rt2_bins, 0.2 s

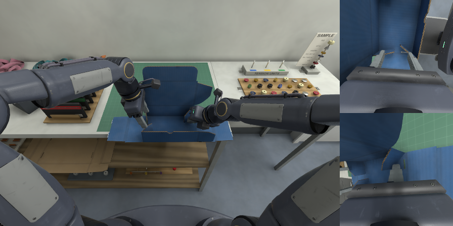R 472 -88 844, 45 43 -79, 0 -88 -48, 0. L 446 95 896, 2 -21 -98, -100 -1 -2, 64. Base. Head 0 49. Camera 47 -1 1378, 66 0 -75, 0 -100 0

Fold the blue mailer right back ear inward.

0 136 139 129 115 125 127 255 128 128 128 128 128 128 102 128 128 128 128 128
